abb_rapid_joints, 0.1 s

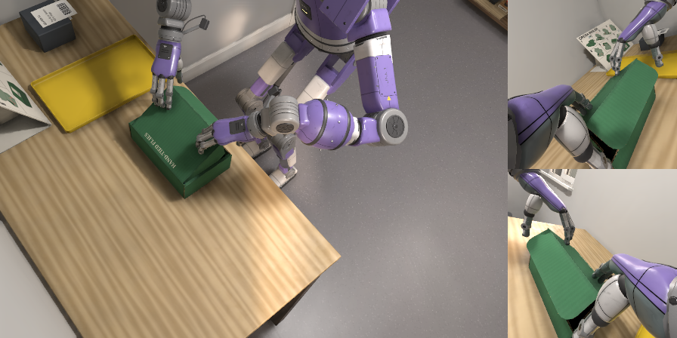R joints 113 41 -99 114 51 -42 55, 510 4 138, 3 20 -98, 79 59 15, 92, tips 15 -6 125, 21 102 125, 4 100 126, -12 100 122. L joints 50 55 -19 117 67 -64 6, 498 205 137, 5 -20 -98, -85 50 -14, 89, tips 15 4 124, 21 -102 125, 4 -98 125, -13 -99 122. Torso joints 407. Base. Camera 954 707 1201, -39 -32 -87, -78 61 13
T_ROB_R: MoveAbsJ [113.2,40.6,-98.9,113.7,51.1,-42.1,55.3], vmax, fine, tool0;
T_ROB_R: g_MoveTo 92.1;
T_ROB_R: Set_thumb [14.8,-6.3,124.7];
T_ROB_R: Set_index [21.0,101.8,125.2];
T_ROB_R: Set_middle [3.8,99.8,125.7];
T_ROB_R: Set_ring [-12.2,100.3,122.1];
T_ROB_L: MoveAbsJ [49.7,55.1,-18.7,116.8,67.1,-63.7,6.2], vmax, fine, tool0;
T_ROB_L: g_MoveTo 89.4;
T_ROB_L: Set_thumb [15.3,4.4,124.2];
T_ROB_L: Set_index [21.2,-101.9,124.6];
T_ROB_L: Set_middle [3.9,-98.1,125.0];
T_ROB_L: Set_ring [-12.7,-98.5,121.9];
Set_torso [407.2];
Set_base [0.0,0.0,0.0];

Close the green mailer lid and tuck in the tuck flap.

T_ROB_R: MoveAbsJ [112.7,40.6,-98.1,115.0,49.3,-44.4,58.5], vmax, fine, tool0;
T_ROB_R: g_MoveTo 95.4;
T_ROB_R: Set_thumb [15.5,-9.5,123.8];
T_ROB_R: Set_index [21.1,103.9,125.1];
T_ROB_R: Set_middle [3.9,103.3,125.5];
T_ROB_R: Set_ring [-12.1,104.2,121.9];
T_ROB_L: MoveAbsJ [49.3,56.2,-18.9,118.3,65.8,-63.0,9.8], vmax, fine, tool0;
T_ROB_L: g_MoveTo 96.0;
T_ROB_L: Set_thumb [15.3,9.4,123.3];
T_ROB_L: Set_index [21.4,-104.6,124.1];
T_ROB_L: Set_middle [3.9,-103.3,124.8];
T_ROB_L: Set_ring [-12.6,-103.9,121.7];
Set_torso [405.9];
